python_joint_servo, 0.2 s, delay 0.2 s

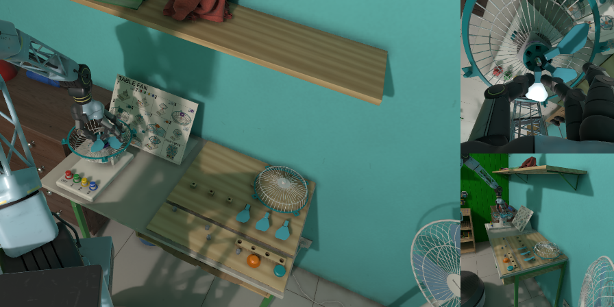R joints -28 42 -35 105 22 44 73, 700 -19 200, -5 -13 -99, 0 -99 13, 9, tips 0 -17 176, 30 94 176, 0 16 178, -30 94 177. Torso joints 568. Camera -314 -244 1151, 67 -22 -71, -18 -97 14
arm.servo_j([-0.486, 0.728, -0.616, 1.827, 0.376, 0.773, 1.278])
arm.gripper.move(0.009)
arm.move_thumb(0.000, -0.017, 0.176)
arm.move_index(0.030, 0.094, 0.176)
arm.move_middle(0.000, 0.016, 0.178)
arm.move_ring(-0.030, 0.094, 0.177)
torso.move(0.568)

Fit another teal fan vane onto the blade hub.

arm.servo_j([-0.481, 0.738, -0.609, 1.829, 0.383, 0.760, 1.275])
arm.gripper.move(0.000)
arm.move_thumb(0.000, -0.009, 0.174)
arm.move_index(0.030, 0.095, 0.176)
arm.move_middle(0.000, 0.006, 0.174)
